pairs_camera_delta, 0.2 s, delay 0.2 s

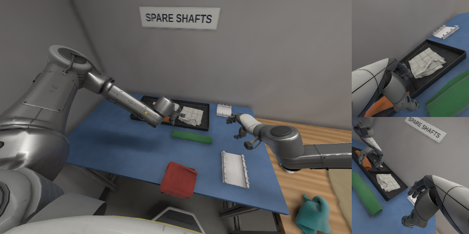R 282 60 583, -5 41 91, -16 -90 40, 60, tips 12 13 134, 25 89 135, 7 89 136, -11 90 132. L -2 12 737, 1 66 75, -28 72 -63, 63, tips 12 -11 134, 25 -90 135, 7 -90 135, -12 -92 132. Base. Head 12 46. Camera 635, 0 -69 -72

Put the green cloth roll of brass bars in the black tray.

R: position x=+0 y=+0 z=+0 grip=+1 thumb thumb_x=+0 thumb_y=+0 thumb_z=+0 index index_x=+0 index_y=-1 index_z=+0 middle middle_x=+0 middle_y=+0 middle_z=+0 ring ring_x=+0 ring_y=+0 ring_z=+0 | L: position x=+60 y=+45 z=-21 rotation rx=-0.2 ry=-1.7 rz=-1.7 grip=+1 thumb thumb_x=+0 thumb_y=+0 thumb_z=+0 index index_x=+0 index_y=+0 index_z=+0 middle middle_x=+0 middle_y=+0 middle_z=+0 ring ring_x=+0 ring_y=+0 ring_z=+0
